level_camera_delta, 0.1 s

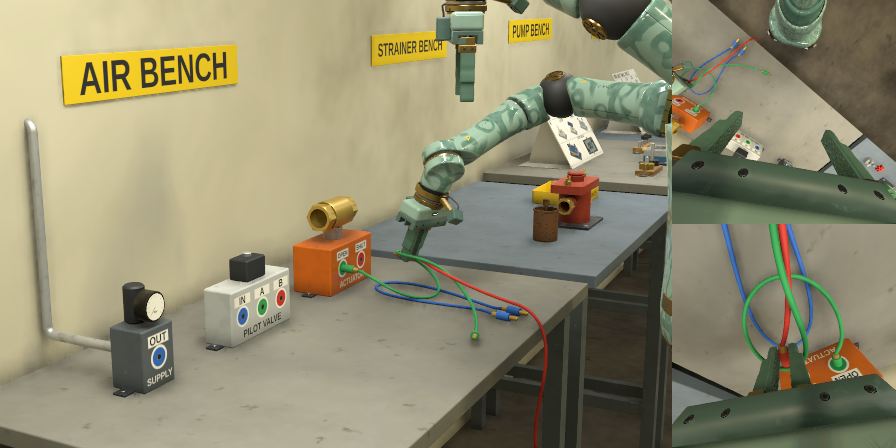R 144 497 1958, -30 94 18, -67 -8 -74, 14. L 199 131 1548, 0 100 0, -6 0 -100, 110. Base. Camera 1434, 0 22 98, 100 1 0

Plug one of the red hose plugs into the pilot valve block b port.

R478513524506485497486 L500500500 B500500500
